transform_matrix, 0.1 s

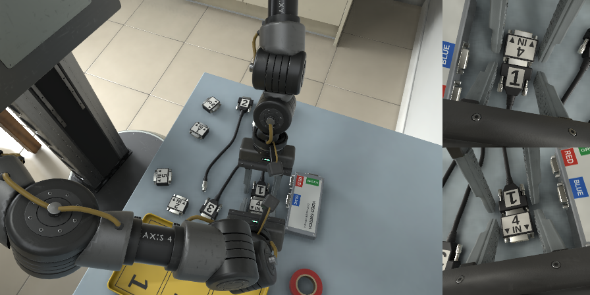R 603 -1 18, -27 69 -67, 93 36 0, 47. L 588 36 18, 14 -39 -91, -94 -35 1, 50. Camera 689 -240 725, -29 40 -87, 84 54 -3
right matrix: -0.243 0.933 -0.265 0.603 0.625 0.360 0.693 -0.001 0.742 0.002 -0.671 0.018; gripper: 0.047
left matrix: 0.317 -0.938 0.140 0.588 -0.852 -0.346 -0.394 0.036 0.418 0.006 -0.909 0.018; gripper: 0.050

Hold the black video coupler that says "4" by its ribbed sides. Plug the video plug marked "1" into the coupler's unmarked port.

right matrix: -0.241 0.934 -0.265 0.603 0.626 0.358 0.693 -0.001 0.742 0.001 -0.670 0.017; gripper: 0.060
left matrix: 0.315 -0.939 0.139 0.588 -0.852 -0.345 -0.394 0.036 0.418 0.006 -0.908 0.018; gripper: 0.060
